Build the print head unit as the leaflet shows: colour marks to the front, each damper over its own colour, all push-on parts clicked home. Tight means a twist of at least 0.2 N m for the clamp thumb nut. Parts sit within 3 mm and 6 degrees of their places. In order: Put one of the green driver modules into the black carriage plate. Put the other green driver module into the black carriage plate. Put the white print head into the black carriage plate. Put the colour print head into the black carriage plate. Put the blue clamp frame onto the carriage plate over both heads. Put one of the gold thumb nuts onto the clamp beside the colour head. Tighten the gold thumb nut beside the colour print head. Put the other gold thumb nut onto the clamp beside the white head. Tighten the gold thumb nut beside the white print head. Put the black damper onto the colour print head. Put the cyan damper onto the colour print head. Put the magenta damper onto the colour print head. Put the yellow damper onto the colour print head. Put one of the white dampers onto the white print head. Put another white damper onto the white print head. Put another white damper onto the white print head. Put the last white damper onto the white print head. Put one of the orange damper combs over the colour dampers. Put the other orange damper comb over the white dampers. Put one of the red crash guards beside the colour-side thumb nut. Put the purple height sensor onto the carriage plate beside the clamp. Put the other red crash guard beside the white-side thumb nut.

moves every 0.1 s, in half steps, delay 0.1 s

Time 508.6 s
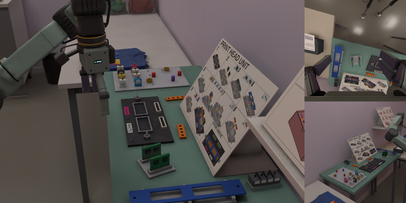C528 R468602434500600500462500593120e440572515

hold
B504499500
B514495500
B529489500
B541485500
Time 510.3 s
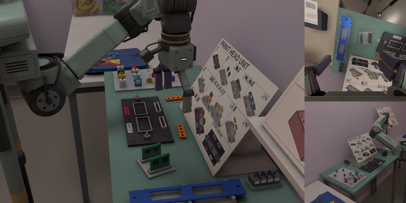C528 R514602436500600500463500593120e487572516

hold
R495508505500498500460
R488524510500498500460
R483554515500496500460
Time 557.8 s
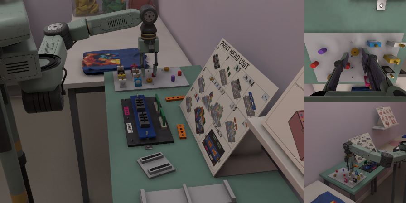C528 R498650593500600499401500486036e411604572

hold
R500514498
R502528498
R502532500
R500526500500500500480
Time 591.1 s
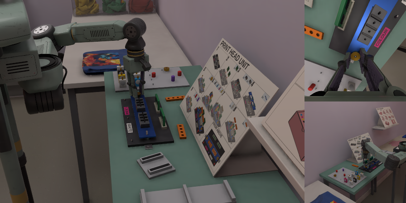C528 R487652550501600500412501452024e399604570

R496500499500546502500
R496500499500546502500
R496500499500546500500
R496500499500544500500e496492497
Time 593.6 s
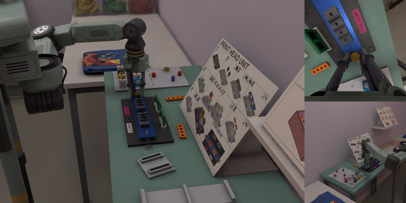C528 R486652549501600499405501532033e399606571

hold
hold
R500476500
R503454507500496500503e500460492
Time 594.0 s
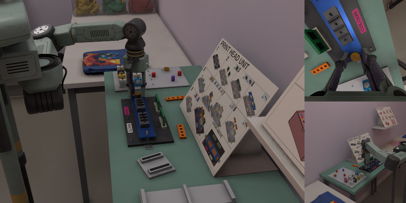C528 R486650549501600499405501532034e399605571

R515454536500478500500e504452491
R529472567500458500500
R539490590500444500500
R541500598500438500500
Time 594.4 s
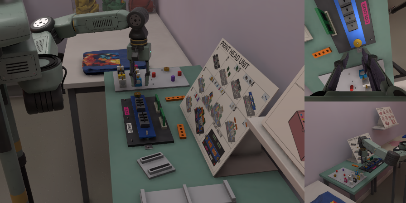C528 R492644561501600499400501507037e402598570

R542504603502434500500
R542504603502434498500
R543504601502436498500
R542504603502434500500
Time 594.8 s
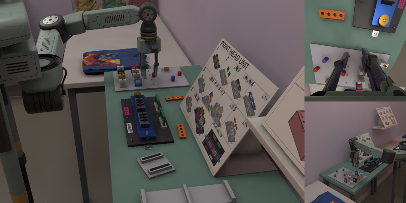C528 R501644583501600499408500460037e412596570

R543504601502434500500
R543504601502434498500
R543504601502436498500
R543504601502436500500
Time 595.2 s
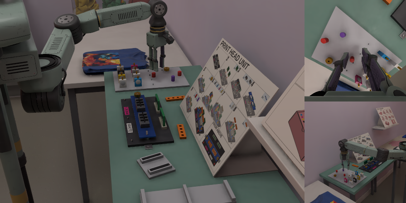C528 R510645604501600499437500422037e427597570

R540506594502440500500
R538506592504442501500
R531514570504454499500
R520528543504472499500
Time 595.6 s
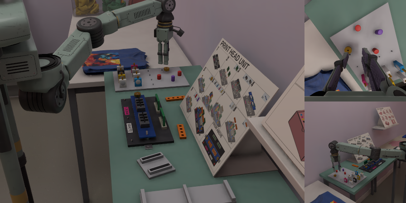C528 R517646622500600499472499404037e448600566

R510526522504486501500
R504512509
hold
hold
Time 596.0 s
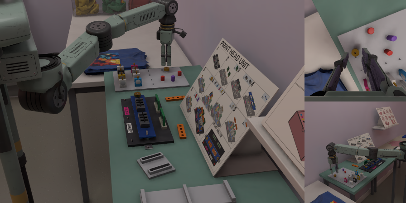C528 R518649625500600500479500402037e451602565

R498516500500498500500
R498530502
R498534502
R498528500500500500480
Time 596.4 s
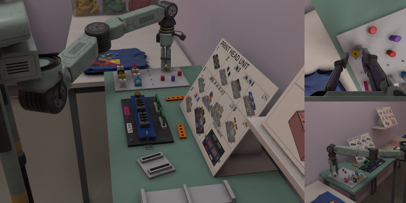C528 R518654625500600500479500402037e450604567

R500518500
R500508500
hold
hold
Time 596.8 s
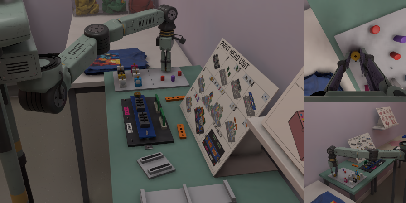C528 R518657625500600500479500402025e449605567

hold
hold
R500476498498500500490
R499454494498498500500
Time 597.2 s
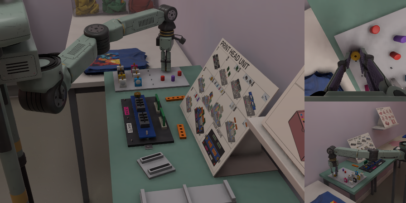C528 R518655625500600500479500402024e449604567

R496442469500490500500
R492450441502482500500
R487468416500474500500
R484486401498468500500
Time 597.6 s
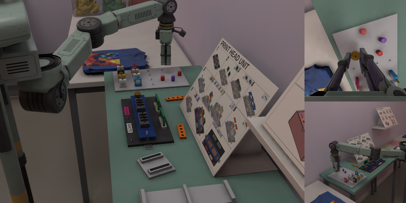C528 R516645614500600501491501400024e439597568

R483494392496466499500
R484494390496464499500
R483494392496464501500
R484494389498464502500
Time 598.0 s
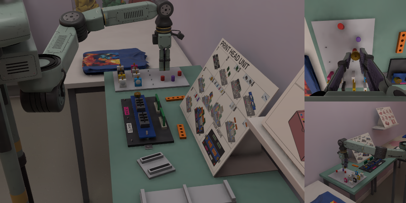C528 R513644592501600501517501401024e425592569

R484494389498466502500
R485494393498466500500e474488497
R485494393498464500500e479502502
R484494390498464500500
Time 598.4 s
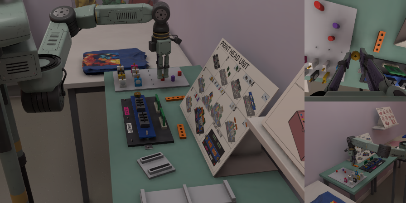C528 R509643569501600501541501409024e419589568

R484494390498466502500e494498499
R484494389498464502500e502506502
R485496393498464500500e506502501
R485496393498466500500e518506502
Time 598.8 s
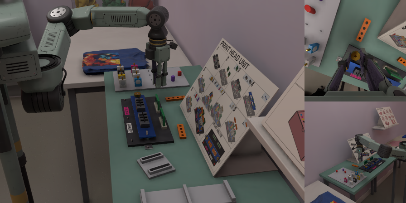C528 R506642546500600501563501422024e418588568

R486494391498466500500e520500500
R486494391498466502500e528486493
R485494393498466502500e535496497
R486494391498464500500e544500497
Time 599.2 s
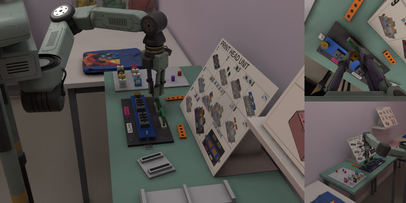C528 R502640523500600501580501440024e424587567

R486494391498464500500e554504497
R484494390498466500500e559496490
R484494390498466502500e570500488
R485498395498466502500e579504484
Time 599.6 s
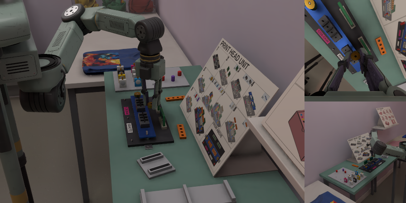C528 R499639500500600501593500462024e437586565

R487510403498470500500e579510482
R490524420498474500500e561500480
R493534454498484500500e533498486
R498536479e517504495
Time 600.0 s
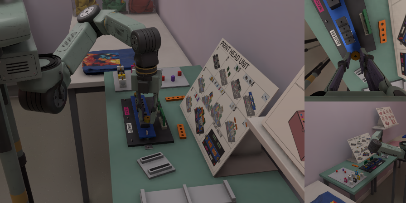C528 R497644484500600501598500480024e450586561

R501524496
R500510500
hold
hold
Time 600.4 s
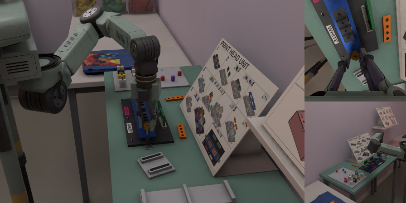C528 R496647483501600500598499480024e450587561

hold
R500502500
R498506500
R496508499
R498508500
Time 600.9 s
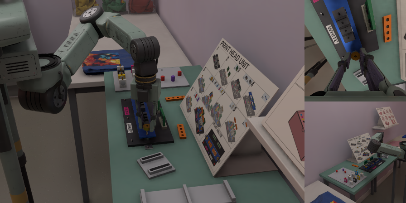C528 R496648483501600500598499480024e450588561

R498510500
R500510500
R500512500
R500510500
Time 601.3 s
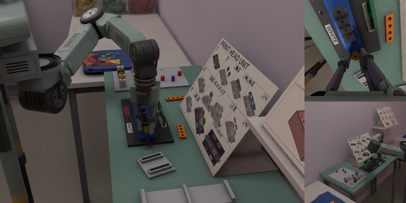C528 R496650483500600500598500480024e451588561

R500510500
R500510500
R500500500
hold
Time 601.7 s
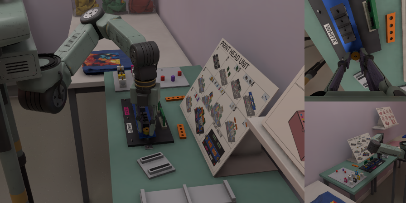C528 R496651483500600500598500480024e451589561

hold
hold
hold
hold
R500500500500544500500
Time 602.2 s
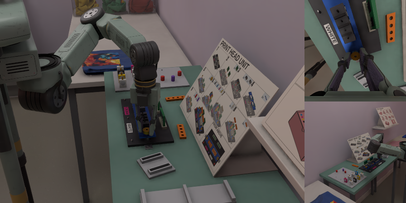C528 R496651483501600500598499480024e451588561

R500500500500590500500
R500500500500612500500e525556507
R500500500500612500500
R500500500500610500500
